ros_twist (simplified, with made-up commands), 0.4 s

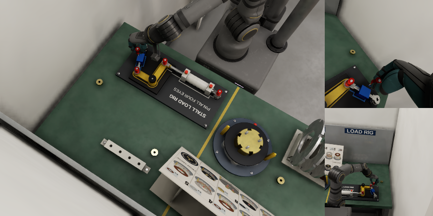R 344 -272 123, 1 0 -100, 13 -99 0, 8, tips 13 29 104, 17 50 106, 3 49 105. Base. Camera 790 63 1066, -30 -14 -94, -53 85 4

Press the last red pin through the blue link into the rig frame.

twist: {linear: {x: -0.121, y: -0.036, z: -0.052}, angular: {x: -0.02, y: -0.01, z: -0.37}}
gripper: {position: 0.000}
thumb: {thumb_x: 0.000, thumb_y: 0.000, thumb_z: 0.000}
index: {index_x: 0.000, index_y: 0.000, index_z: 0.000}
middle: {middle_x: 0.000, middle_y: 0.000, middle_z: 0.000}
cmd_vel: {linear: {x: 0.000, y: 0.000}, angular: {z: 0.000}}
